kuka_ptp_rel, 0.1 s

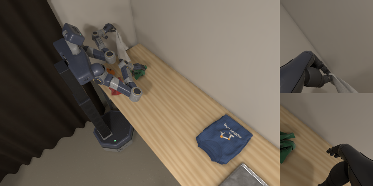R joints 55 67 -97 126 29 -82 68, 438 -147 260, 8 0 -100, 100 4 8, 96, tips 15 -12 123, 21 106 124, 4 107 125, -13 107 121, -28 104 102. L joints -48 81 84 131 -10 -69 -76, 509 311 462, 68 18 -71, -68 -18 -71, 0, tips 16 -39 126, 16 -54 126, 7 -45 63, -10 -43 56, -22 -42 51. Torso joints 722. Base. Camera -107 -1221 1516, 26 55 -80, 81 -58 -13

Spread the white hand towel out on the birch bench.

R: GRIP(95.4)
